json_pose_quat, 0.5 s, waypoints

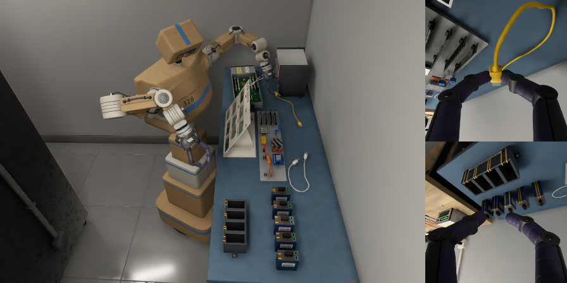R 432 -417 325, 56 -5 -83, 9 100 0, 25, tips 0 -21 146, 0 21 146. L 392 450 124, 52 -19 -84, 34 94 0, 10, tips 0 13 146, 0 -13 146. Base. Camera 940 -1086 1248, -41 59 -69, 85 52 -6
{"right": {"position": [0.432, -0.417, 0.325], "rotation": [0.295, 0.043, 0.955, -0.015], "gripper": 0.025, "thumb": [0.000, -0.021, 0.146], "index": [0.000, 0.021, 0.146]}, "left": {"position": [0.392, 0.450, 0.124], "rotation": [0.282, 0.164, 0.944, -0.051], "gripper": 0.010, "thumb": [0.000, 0.013, 0.146], "index": [0.000, -0.013, 0.146]}, "base": [0.000, 0.000, 0.000]}

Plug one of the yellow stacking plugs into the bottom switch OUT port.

{"right": {"index": [0.000, 0.021, 0.147]}, "left": {"position": [0.313, 0.503, 0.136], "rotation": [0.276, -0.009, 0.961, 0.000], "gripper": 0.000, "thumb": [0.000, -0.004, 0.138], "index": [0.000, 0.013, 0.132]}, "base": [0.000, 0.000, 0.001]}
